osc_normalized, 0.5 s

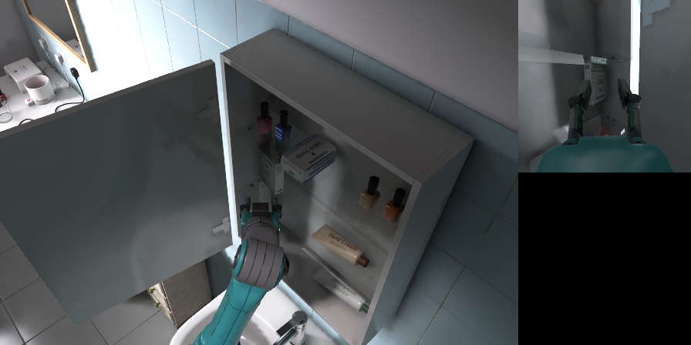R 1009 -84 1448, 61 66 -44, -74 68 0, 46. Camera 607 -542 2203, 45 51 -73, 74 -67 -1

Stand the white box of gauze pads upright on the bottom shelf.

[0.282, 0.008, -0.029, -0.069, 0.054, 0.130, 0.05]
